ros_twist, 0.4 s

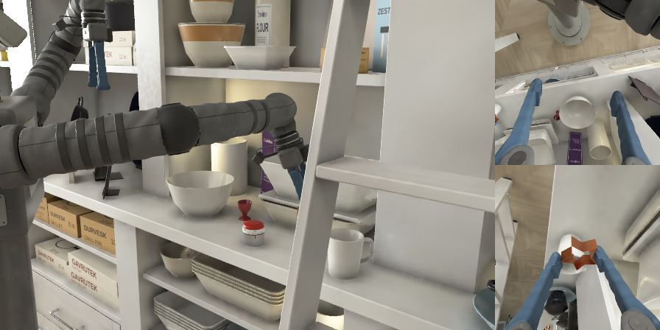R 756 -140 156, 31 -19 -93, 52 85 0, 59. L 259 221 444, 0 0 -100, -20 98 0, 124. Camera 283 -1184 534, 27 93 -23, 96 -28 0

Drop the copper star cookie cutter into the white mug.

right_twist: {linear: {x: 0.104, y: -0.127, z: -0.023}, angular: {x: -0.01, y: -0.01, z: 0.26}}
right_gripper: {position: 0.045}
left_twist: {linear: {x: 0.000, y: 0.000, z: 0.000}, angular: {x: 0.00, y: 0.00, z: 0.00}}
left_gripper: {position: 0.124}
